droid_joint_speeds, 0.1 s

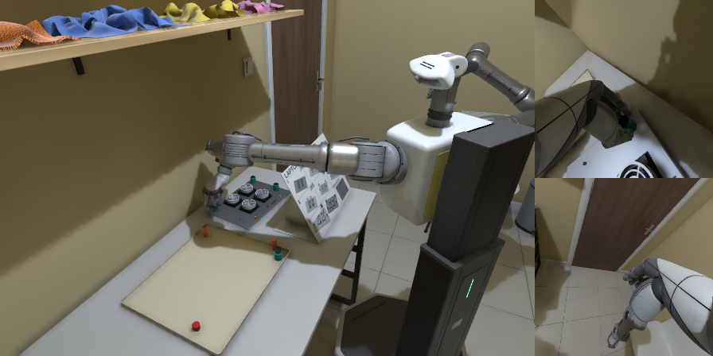R joints -14 85 52 128 91 -91 31, 427 -522 362, 0 0 -100, 100 0 0, 104, tips 9 -10 133, 25 112 135, 7 113 135, -11 113 131. L joints 73 68 -92 65 -107 89 -54, 614 557 38, 0 0 -100, 35 -93 0, 22, tips 15 -31 134, 26 -69 135, 6 -69 135, -11 -43 71. Torso joints 662. Base. Camera -539 856 819, 78 -38 -49, -46 -89 -5

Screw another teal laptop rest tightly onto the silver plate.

[0.00, 0.00, 0.00, 0.00, 0.00, 0.00, 0.00, 0.00, 0.000, 0.000, 0.000, 0.000, 0.000, 0.000, 0.000, 0.000, 0.000, 0.000, 0.000, 0.000, 0.01, 0.37, -0.08, 0.71, -0.47, -0.69, -0.78, 0.96, 0.003, -0.021, -0.006, 0.001, 0.014, -0.002, 0.000, 0.012, -0.002, 0.000, 0.000, 0.000, 0.000, 0.000, 0.000, 0.00]
